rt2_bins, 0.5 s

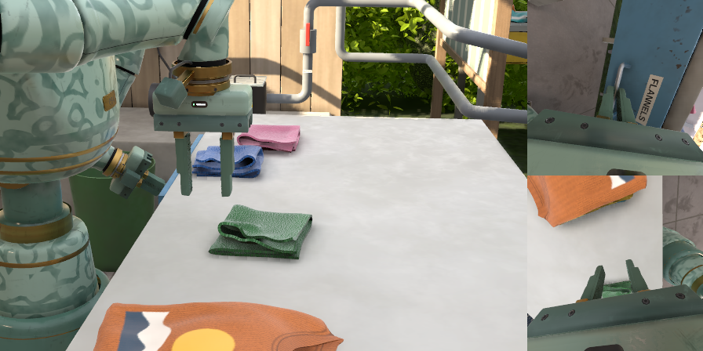R 355 -275 973, 1 0 -100, -100 0 -1, 39. L 125 444 687, 81 20 -55, 56 0 83, 8. Base. Camera 507 -1081 1269, -10 94 -33, 99 10 0

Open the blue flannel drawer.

0 128 128 128 128 128 128 166 99 128 128 128 128 128 255 128 128 128
